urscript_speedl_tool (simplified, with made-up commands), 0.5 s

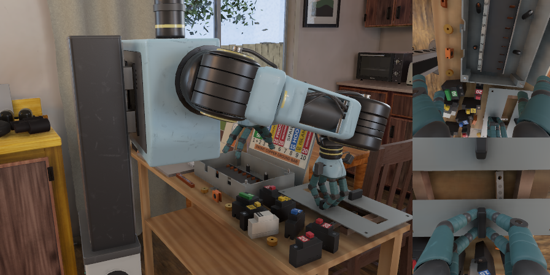R 333 448 938, 0 100 -1, 52 0 -86, 7, tips 19 -11 130, 19 13 131, -19 13 131, -19 -11 130. L 138 343 1104, 0 100 0, 80 0 60, 112, tips 19 92 115, 19 -92 115, -19 -75 127, -19 75 127. Base. Camera 497, 0 26 96, 100 2 0

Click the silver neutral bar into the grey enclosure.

right: speedl(in_tool([-0.002, 0.212, -0.021, 0.00, 0.00, 0.00]), a=5)
right: rq_move(255)
right: set_thumb([0.000, 0.000, 0.000])
right: set_index([0.000, 0.000, 0.000])
right: set_middle([0.000, 0.000, 0.000])
right: set_ring([0.000, 0.000, 0.000])
left: speedl(in_tool([-0.232, 0.064, 0.086, 0.00, 0.00, 0.00]), a=5)
left: rq_move(0)
left: set_thumb([0.000, 0.000, 0.000])
left: set_index([0.000, 0.000, 0.000])
left: set_middle([0.000, 0.000, 0.000])
left: set_ring([0.000, 0.000, 0.000])
set_base([0.000, 0.000, 0.000])
